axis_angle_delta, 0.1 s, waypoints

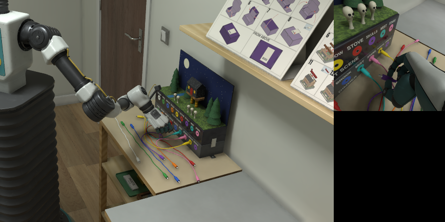R 292 -617 63, 36 -18 -92, -46 -89 -1, 0, tips 18 35 106, 21 55 108, 6 45 62, -10 43 56, -22 42 51. Base. Camera -1310 -1098 1067, 84 25 -47, 33 -94 8

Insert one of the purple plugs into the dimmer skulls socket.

position: -5.6 -9.8 -0.7; rotation: 0.01 0.04 -1.00 10.7; thumb: 0.2 0.6 -0.3; index: -0.1 -0.5 -0.3; middle: 0.0 0.0 0.0; ring: 0.0 0.0 0.0; little: 0.1 -0.1 0.1
base: 0.0 0.0 0.0
